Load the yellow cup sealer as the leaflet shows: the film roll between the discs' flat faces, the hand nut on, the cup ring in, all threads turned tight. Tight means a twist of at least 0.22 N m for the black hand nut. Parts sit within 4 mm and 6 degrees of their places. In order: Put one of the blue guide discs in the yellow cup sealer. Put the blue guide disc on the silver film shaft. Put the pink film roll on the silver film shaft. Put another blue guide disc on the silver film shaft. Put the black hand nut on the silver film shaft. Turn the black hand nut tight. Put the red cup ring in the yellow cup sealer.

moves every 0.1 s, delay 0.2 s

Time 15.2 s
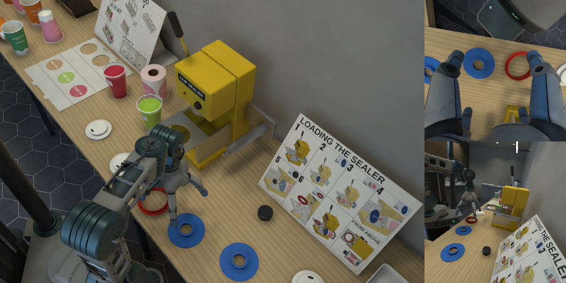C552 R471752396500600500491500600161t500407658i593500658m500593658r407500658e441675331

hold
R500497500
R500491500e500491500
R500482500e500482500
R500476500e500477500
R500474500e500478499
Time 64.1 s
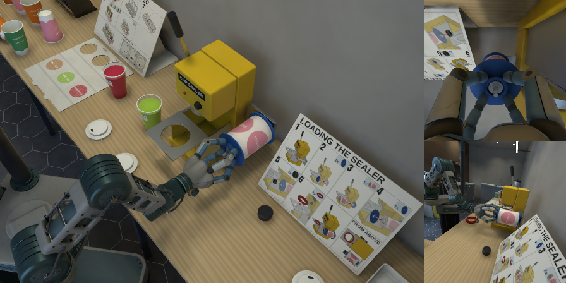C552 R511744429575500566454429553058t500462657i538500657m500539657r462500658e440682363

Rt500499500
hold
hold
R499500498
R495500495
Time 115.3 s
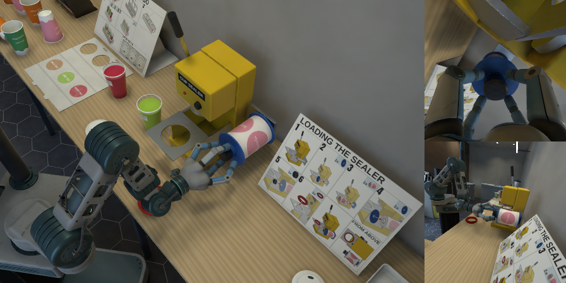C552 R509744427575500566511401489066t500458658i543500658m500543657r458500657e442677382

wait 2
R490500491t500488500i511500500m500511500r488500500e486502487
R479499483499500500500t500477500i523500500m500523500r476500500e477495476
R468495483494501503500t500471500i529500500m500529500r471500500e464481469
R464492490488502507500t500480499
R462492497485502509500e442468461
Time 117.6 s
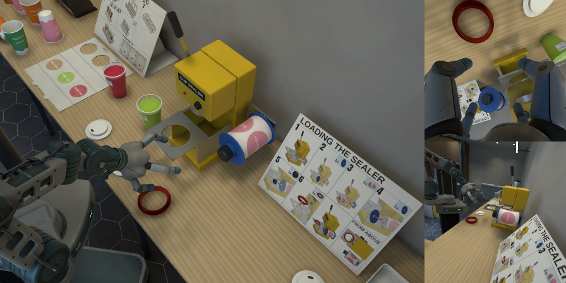C552 R457738413546577544523442578128t500426657i573500658m500573658r427500658e391659329

R492514493487486506500
R493519494486488508500
R495524495485491509500
R498531497485494510500
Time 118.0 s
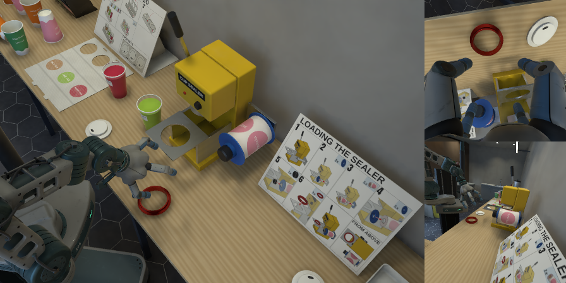C552 R452743410531588537508459591128t500426657i573500658m500573658r427500658e394658333

R500538499485496511500
R502544501484498512500
R504545502484500511500
R504539502487501510500
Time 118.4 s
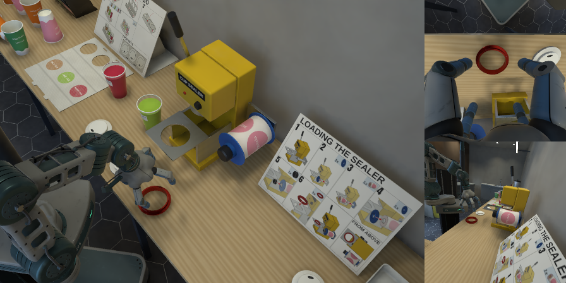C552 R451758408513597518505481598128t500426657i573500658m500573658r427500658e407659349

R502530501490501507500
R501517499494501504500
R500506500
hold
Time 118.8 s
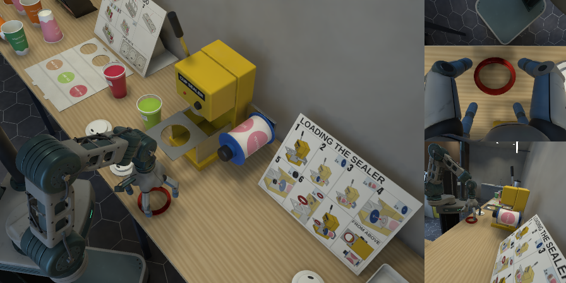C552 R452773408500600500506500600128t500426657i573500658m500573658r427500658e418663364

hold
R500507500t500512500i489500500m500488500r511500500
R500515500
R500515500t500512500i489500500m500489500r511500500
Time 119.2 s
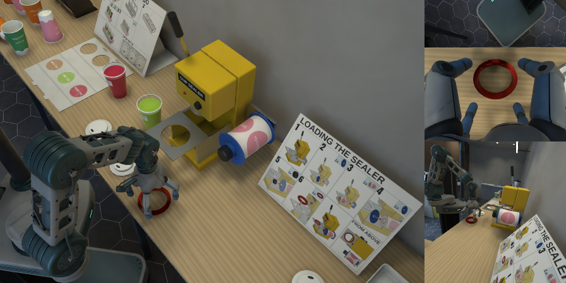C552 R452774408500600500507500600127t500427657i573500658m500573658r427500658e419663364

R500510500t500512500i489500500m500489500r511500500
Rt500512500i489500500m500488500r511500500
Rt500505500i489500500m500489500r511500500
Rt500499500i495500500m500500499r505500500
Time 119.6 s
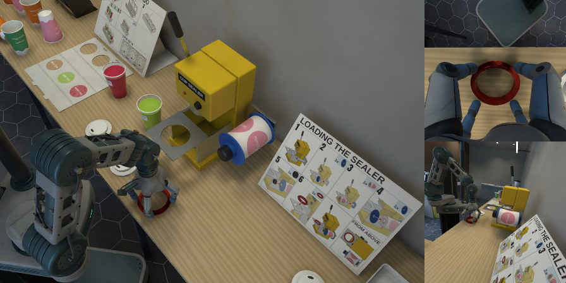C552 R452779408500600499507501600096t500443657i559500658m500559658r441500658e421664367

Rt500504499i495500499m500494499r505500499
Rt500511499i486500498m500485498r514500498
Rt500518497i476500495m500475496r524500495
Ri475500495m500474495r525500495
Rt500517497
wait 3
R500489500
R497477501
